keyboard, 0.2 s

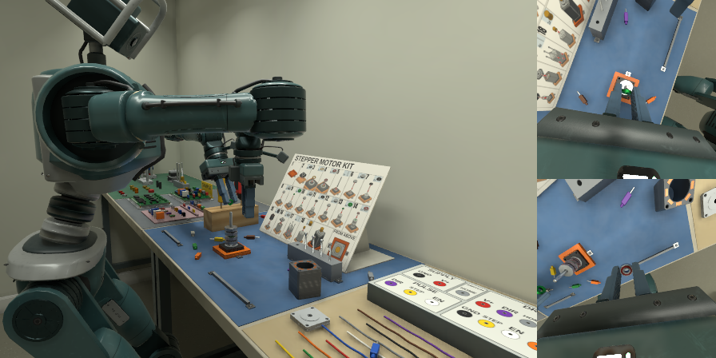R -48 222 861, 0 100 -1, 30 -1 -95, 21. L -110 229 1030, 32 87 -37, -76 0 -65, 17. Base. Camera 386, 0 16 99, 100 -1 0

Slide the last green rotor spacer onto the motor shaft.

R> x5 L> d1 s3 i5 q15 j7 x4
